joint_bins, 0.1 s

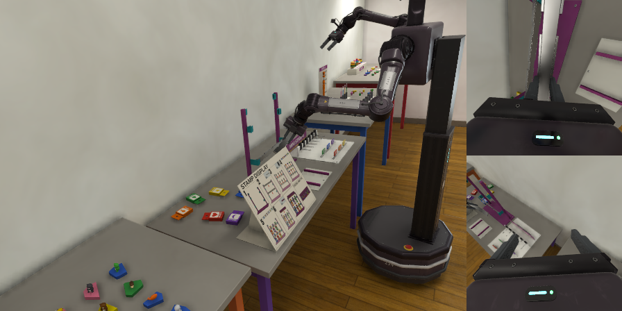R joints 116 60 -94 89 -59 23 83, 628 -222 582, 51 54 -66, 75 -66 4, 110. L joints -10 43 24 93 -59 -39 -23, 490 512 200, 52 10 -85, -82 -20 -53, 21. Torso joints 847. Base. Camera -366 1824 800, 64 -66 -39, -75 -65 -11

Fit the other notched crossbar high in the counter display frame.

128 128 128 128 128 128 128 255 127 127 131 132 139 133 121 1 128 128 128 128
